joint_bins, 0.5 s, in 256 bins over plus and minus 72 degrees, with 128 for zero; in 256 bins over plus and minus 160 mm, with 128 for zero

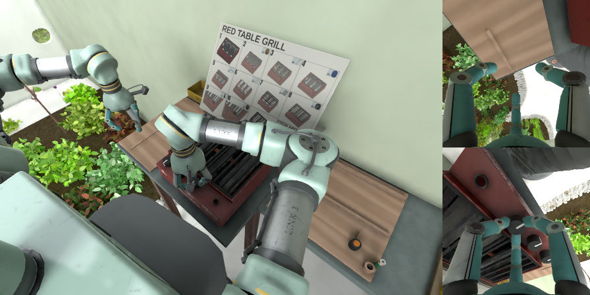R joints 84 0 -88 108 -133 115 147, 349 90 105, 0 0 -100, -23 97 0, 25, tips 0 -20 146, 18 10 145, -17 10 145. L joints 118 72 -122 111 -114 98 -90, 412 420 140, 0 0 -100, -11 -99 0, 74, tips 0 45 147, 39 -22 146, -39 -23 146. Torso joints 399. Base. Camera 117 -200 676, 51 39 -77, 54 -84 -7

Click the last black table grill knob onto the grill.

127 128 127 128 128 127 128 18 129 132 124 123 125 122 133 126 123 128 128 128 128 128 128 128 133 128 128 128 128 128 128 128 128 128 128 128 128 128
